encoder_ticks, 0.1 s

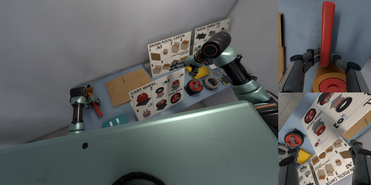R joints 4 55 129 58 -101 -29, 428 -346 308, 25 4 -97, 45 88 15, 126, tips 0 -75 146, 12 74 147, -12 74 147. L joints 1 9 93 9 -93 -64, 422 289 34, 0 0 -100, -42 91 0, 16, tips 0 17 145, 12 -16 146, -12 -16 146. Torso joints 867. Base. Camera 113 -13 787, 42 -8 -90, -19 -98 0
2096,2673,3520,2707,893,1718,126,0,-75,146,12,74,147,-12,74,147,2056,2150,3102,2150,988,1314,16,0,17,145,12,-16,146,-12,-16,146,867,0,0,2048

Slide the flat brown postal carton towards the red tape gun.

2096,2673,3520,2707,894,1718,126,0,-75,146,12,74,147,-12,74,147,2061,2154,3101,2165,979,1321,1,0,-1,136,12,-1,140,-12,-1,140,867,0,0,2048
